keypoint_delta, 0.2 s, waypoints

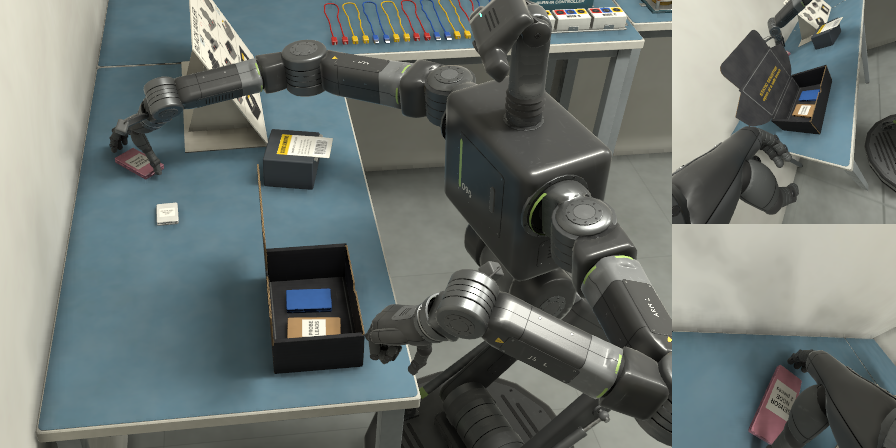R -432 1157 1598, 0 100 0, -78 0 62, 96, tips 15 -22 118, 21 115 118, 4 116 119, -12 117 116, -28 114 95. L 112 1008 886, 1 100 0, 79 -1 -61, 30, tips 15 -24 124, 24 -70 125, 6 -69 125, -10 -40 66, -22 -40 59. Base. Camera 1175, 1 64 77, 100 -1 0

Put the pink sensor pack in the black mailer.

R500504500500499500500499500t500500500i500500500m500500500r500499501l500499501 L500500500504500497497500503t500500500m500500500r500500501l500500500 B500500500
